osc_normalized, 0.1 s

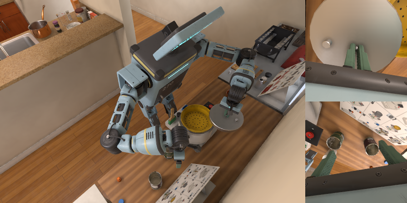R 440 -320 310, 0 0 -100, 71 -71 0, 100. L 459 102 258, 1 0 -100, -98 -19 -1, 7. Base. Camera 651 -603 1209, -49 37 -79, 67 74 -7

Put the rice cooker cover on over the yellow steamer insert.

[0.000, 0.000, 0.000, 0.000, 0.000, 0.000, -0.82, -0.118, -0.091, 0.014, 0.000, 0.000, 0.000, 1.00, 0.000, 0.000, 0.000]
